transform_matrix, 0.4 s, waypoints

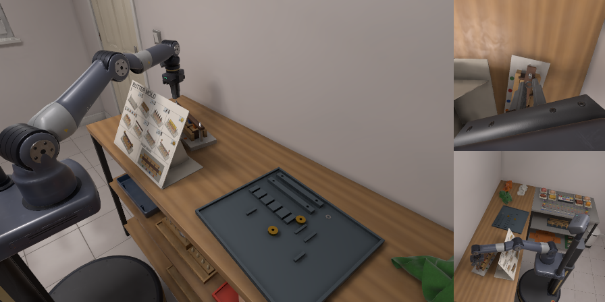R 691 255 146, 0 0 -100, 95 32 0, 15. Base. Camera 70 -816 649, 55 61 -57, 74 -67 0
matrix: -0.321 0.947 0.002 0.691 0.947 0.321 -0.001 0.255 -0.002 0.002 -1.000 0.146; gripper: 0.015
base: 0.000 0.000 0.000

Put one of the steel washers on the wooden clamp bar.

matrix: -0.321 0.947 0.002 0.691 0.947 0.321 0.000 0.254 0.000 0.002 -1.000 0.146; gripper: 0.012
base: 0.000 0.010 0.000
